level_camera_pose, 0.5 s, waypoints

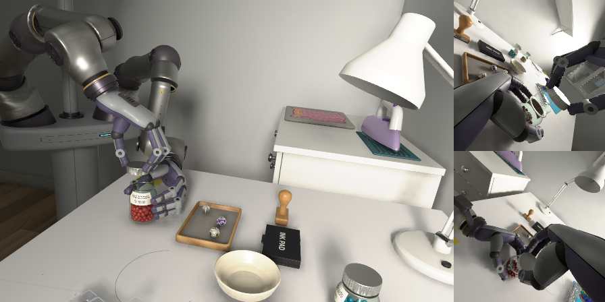R -164 240 623, 0 100 0, 100 0 -2, 40, tips 17 25 136, 25 80 138, 5 83 137, -14 76 133. L -151 319 623, -55 17 -82, -84 -5 54, 63, tips 17 -11 137, 26 -91 138, 5 -91 138, -15 -91 134. Camera 374, 3 31 95, 100 -9 0
R459560406500600500600500498040t500500500i500500500m500500500r500500500 L462580406445517418416495554063t500500500i500500500m500500500r500500500

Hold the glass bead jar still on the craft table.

R462564407500600500600500498025t503533489i498480495m500486495 L462580406446517418416495554035t502470495i498519498m500512498r501511499
